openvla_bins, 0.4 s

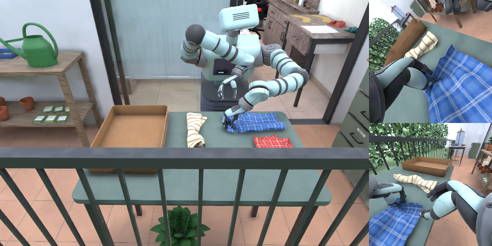R 209 -120 1106, 4 99 -15, -100 4 -2, 35, tips 12 15 105, 18 63 106, 3 63 105. L 206 12 1053, 3 81 59, 100 -4 -1, 0, tips 10 -42 101, 17 -49 105, 3 -48 104. Base. Camera 1468, -2 -81 -59

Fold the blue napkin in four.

128 128 128 128 128 128 111 128 128 128 128 128 128 128 128 128 130 122 123 130 128 127 0 128 128 128 128 128 128 128 128 128 128 128 128
